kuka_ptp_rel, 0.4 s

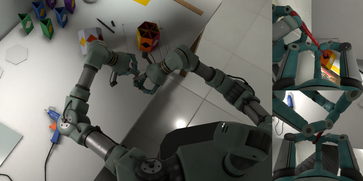R joints 53 3 -52 90 -144 99 -57, 481 153 104, -3 64 -77, 4 -77 -64, 5, tips 0 -13 130, 6 7 130, -6 7 129. L joints 58 38 -49 83 125 -98 -25, 557 150 112, 1 -64 -77, 0 77 -64, 4, tips 0 15 133, 7 -4 133, -7 -4 133. Torso joints 308. Camera -145 352 1375, 43 -13 -89, -20 -98 5

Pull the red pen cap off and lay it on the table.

R: PTP_REL {A1 -0.27, A2 0.19, A3 -0.14, A4 0.81, A5 -0.20, A6 0.08, A7 0.49}
R: GRIP(1.0)
R: SET_index({index_x -0.1, index_y -0.8, index_z -1.4})
R: SET_middle({middle_x 0.0, middle_y -1.2, middle_z 0.5})
L: PTP_REL {A1 0.47, A2 -0.61, A3 -0.05, A4 -1.46, A5 0.12, A6 -0.38, A7 -0.58}
L: GRIP(0.0)
